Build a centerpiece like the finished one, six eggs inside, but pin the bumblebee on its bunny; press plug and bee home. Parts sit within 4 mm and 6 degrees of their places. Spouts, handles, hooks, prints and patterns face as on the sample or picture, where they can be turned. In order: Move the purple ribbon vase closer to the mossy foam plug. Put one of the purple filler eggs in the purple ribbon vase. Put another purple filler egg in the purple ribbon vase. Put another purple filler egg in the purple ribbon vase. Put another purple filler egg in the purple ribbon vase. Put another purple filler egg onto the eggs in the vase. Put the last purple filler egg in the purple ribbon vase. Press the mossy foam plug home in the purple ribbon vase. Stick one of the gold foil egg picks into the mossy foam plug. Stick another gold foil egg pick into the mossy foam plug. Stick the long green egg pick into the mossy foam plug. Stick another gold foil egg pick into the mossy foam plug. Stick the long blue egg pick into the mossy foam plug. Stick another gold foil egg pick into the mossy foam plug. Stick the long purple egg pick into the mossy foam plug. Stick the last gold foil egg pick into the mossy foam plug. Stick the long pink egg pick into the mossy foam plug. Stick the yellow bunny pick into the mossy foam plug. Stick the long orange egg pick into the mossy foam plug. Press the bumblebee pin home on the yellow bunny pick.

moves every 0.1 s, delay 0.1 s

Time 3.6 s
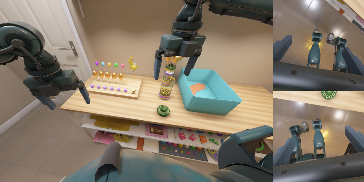C542 R532544322500600500598500521110e602503297 L439566304500600500598500522110e379522261 E488542

hold
R500497500 L500497500
R500490500e500491500 L500490500e500491500
R500482500e500482500 L500482500e500482500
R500476500e500477500 L500476500e500477500
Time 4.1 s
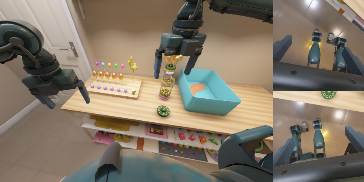C542 R532543322500600500598500521110e602504297 L439565304500600500598500522110e379523261 E488542

R500475500e499477500 L500475500e500477500
R500476500e499478500 L500477500e500478500
R500481500e500480500 L500481500e500480500
R500489500e501484500 L500488500e499484500
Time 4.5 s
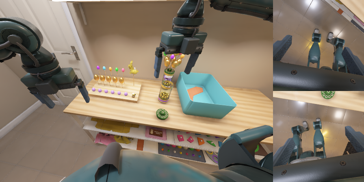C542 R532542322500600500598500521110e602503297 L440564304500600500598500522110e379523261 E488542

hold
hold
hold
hold
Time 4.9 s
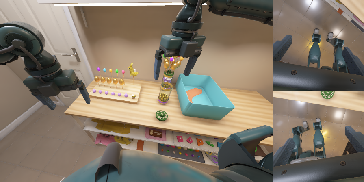C542 R532544322500600500598500521110e602502297 L440566304500600500598500522110e379522261 E488542

hold
R501499501500501500500 L500500500
R506497507500505500500
R517493516500512499500e506496492
R531489525501520499500e509493486
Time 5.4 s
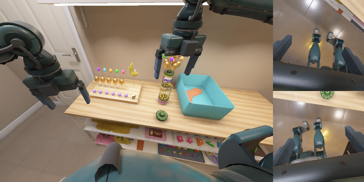C542 R533543323500600500598500518110e603503297 L440565304500600500598500522110e379522261 E488542

R543486531501527499500e513494482
R553485533500531500500e514495480
R558485529500531500500e514497480
R557487522500529500500e513498481
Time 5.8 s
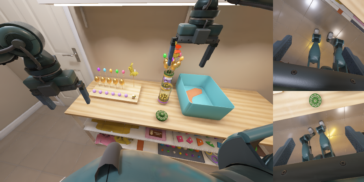C542 R551538336501600500598500481110e608500290 L439566304500600500598500522110e379522261 E488542

R549490514500524500500e511499484
R533494508500516500500e507500489
R515497503500507500500
R504499501500502499500
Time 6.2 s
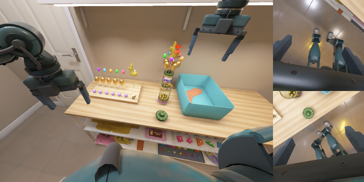C542 R571534342499600500586500448110e612500283 L439566304500600500598500522110e379522261 E488542

hold
hold
R500500500
L501500501500499500500
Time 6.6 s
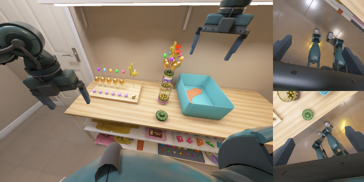C542 R572534343500600500585500447110e612500283 L439566304500600500598500522110e379522261 E488542

L503502504500496499500
L506504509500490496500
L509507515499483494500
L513510521499476492500
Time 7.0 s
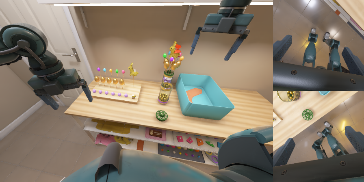C542 R572533343500600500585500447110e612500283 L441567307504600500595496532110e380523262 E488542

L516513526498470491500e507503511
L517515531497465490500e508503512
L517517535496462489500e509507514
L516519537495460489500e510510515
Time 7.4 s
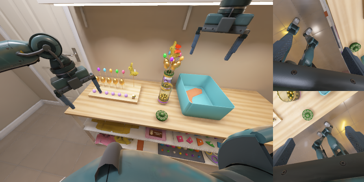C542 R572533343500600500585500447110e612500283 L448572319518598501568487572110e383525267 E488542

L515520538495458489500e510510514
L513521538494458489500e510510513
L511520536494461489500e510508512
L509520534494464490500
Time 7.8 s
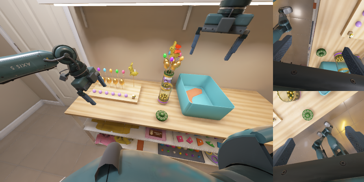C542 R572533343500600500585500447110e612500283 L454581335531595507512489599110e387529274 E488542

L506518530495468492500
L504515524496474493500
L503511518497481494500
L501507512498487496500
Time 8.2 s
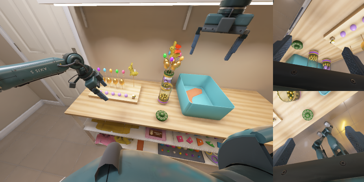C542 R572533343500600500585500447110e612500283 L457588347538591515467498595110e391533278 E488542

L500503506
L500501502500498500500
L500500500
hold
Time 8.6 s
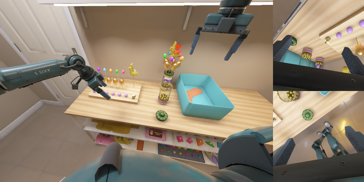C542 R572533343500600500585500447110e612500283 L457590349539591517459500591110e392534279 E488542

hold
B501500498
B503502490
B505504479
B508507468
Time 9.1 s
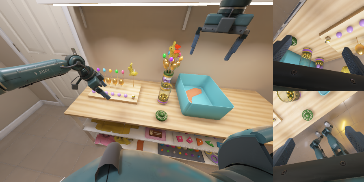C542 R572533343500600500585500447110e612500283 L457590349539591517459500591110e392534279 E488542

B512508459
B515510449
B517511441
B519512434
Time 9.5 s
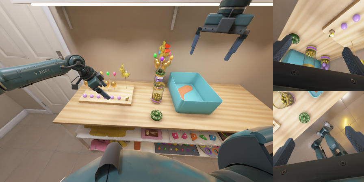C542 R572533343500600500585500447110e612500283 L457590349539591517459500591110e392534279 E488542

B520513428
B521514424
B522515422
B523515421
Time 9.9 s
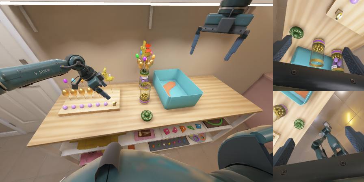C542 R572533343500600500585500447110e612500283 L457590349539591517459500591110e392534279 E488542

B523514421
B522514422
B521514426
B520513431
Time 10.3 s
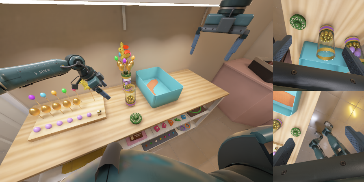C542 R572534343500600500585500447110e612500283 L457590349539591517459500591110e392534279 E488542

B518511438
B515510445
B513509454
B510507463
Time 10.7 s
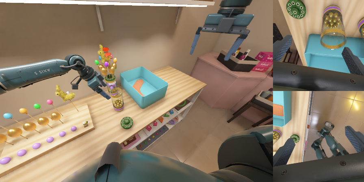C542 R572534343500600500585500447110e612500282 L457590349538591517459500591110e392534279 E488542

B507505474
B504503484
hold
hold
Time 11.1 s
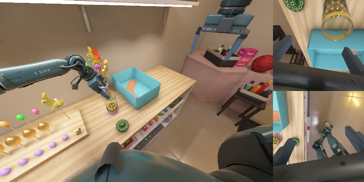C542 R572534343500600500585500447110e612500283 L457590349538591517459500591110e392534279 E488542

hold
hold
hold
E504500
E522502
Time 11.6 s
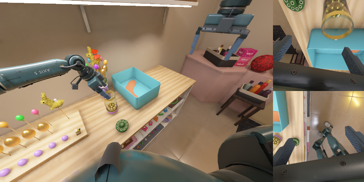C542 R572533343500600500585500447110e612500283 L457590349539591517459500591110e392534279 E488542

E552504
E586507
E614510
E629511
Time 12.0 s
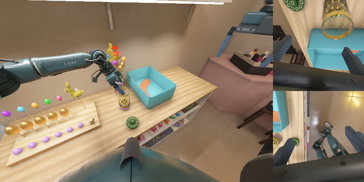C543 R597533323500600500570500428110e622500255 L487589356541591507482500598110e407534304 E501543

E627511
E609509
E578506
hold
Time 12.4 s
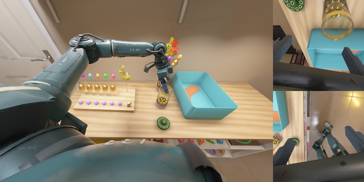C546 R631532263500600500525500403110e619499192 L552588347540591486533500594110e457533341 E531546

hold
hold
hold
hold
hold
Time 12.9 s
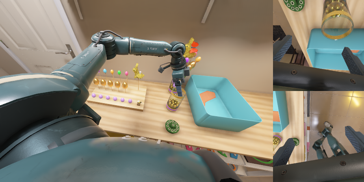C546 R634532249500600500515500401110e614499180 L564588341538591482543500590110e469533345 E537546

hold
L500503503
L500506507
L500512514500501500500
L500516519500502500500
L501519521500502500500
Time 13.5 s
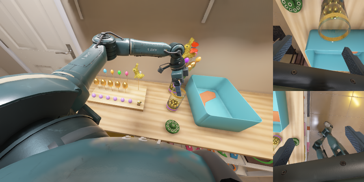C546 R634532249500600500515500401110e614499180 L564591344538591482544500590110e469534345 E537546

L502519520
L502515514500501500500
L502509508
L501504503
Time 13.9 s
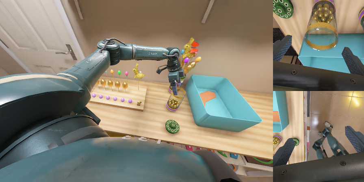C546 R634532249500600500515500401110e614499180 L565599352537591480546501589110e472539344 E537546

L501501501
hold
hold
L502505499
L505511498
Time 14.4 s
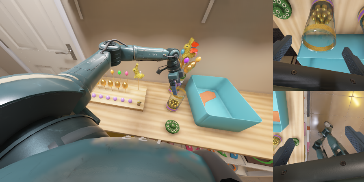C546 R634532249500600500515500401110e614499180 L565600353537591480546500589110e473540344 E537546

L508519497
L510524496
L511527495
L511527494
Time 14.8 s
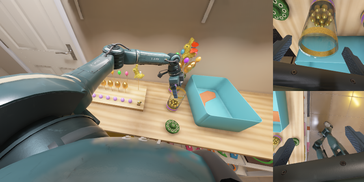C546 R634532249500600500515500401110e614499180 L568607352537591480546500589110e477544343 E537546

L509521495
L506514497
L503507499
hold
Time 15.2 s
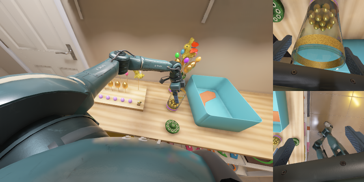C546 R634532249500600500515500401110e614499180 L572616350537591480546501589110e481549341 E537546

L500500500
L500500500501500500468
hold
hold
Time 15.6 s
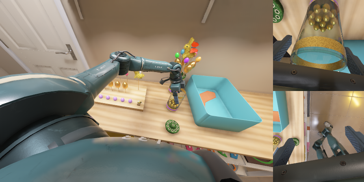C546 R634532249500600500515500401110e614499180 L572617350537591481546500589108e482549341 E537546

hold
hold
hold
hold
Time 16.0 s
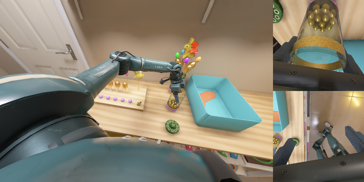C546 R634532249500600500515500401110e614499180 L572617350537591481546500589086e482549341 E537546

hold
L500494499
L499487499
L499479500
L495474498
L486473493
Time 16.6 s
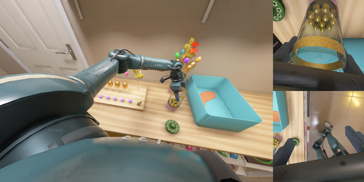C546 R634532249500600500515500401110e614499180 L572613349537591481546500589086e481547342 E537546

L475477487
L464483482e459486508
Re500500500 L457489478e454487506
L453498475499500500500e453491504
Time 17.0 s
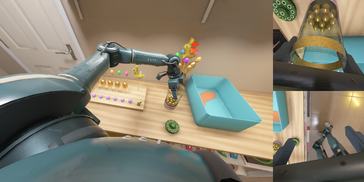C546 R634533249500600500515500401110e614499180 L562604344537591482546499589086e468541345 E537546

L453507475
L455511477
L458516478
L467519482
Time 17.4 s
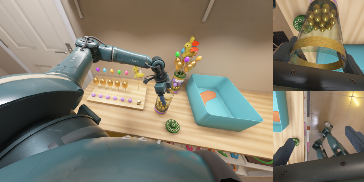C546 R634530249500600500515500401110e614498180 L542604334538591481545499589086e448537345 E537546

L479519489
L490517495
L496514498
L500510500
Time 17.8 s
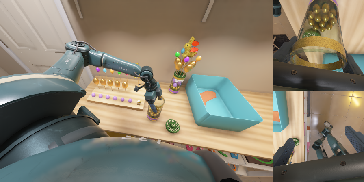C546 R634531249500600500515500401110e614498180 L532612328538591481546500589086e440541343 E537546

L500508500
L500504500
hold
hold
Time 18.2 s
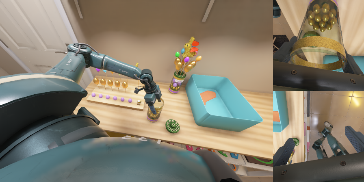C546 R634531249500600500515500401110e614498180 L532615328538591481546500589086e441542344 E537546

L499504501500500500524
hold
hold
hold
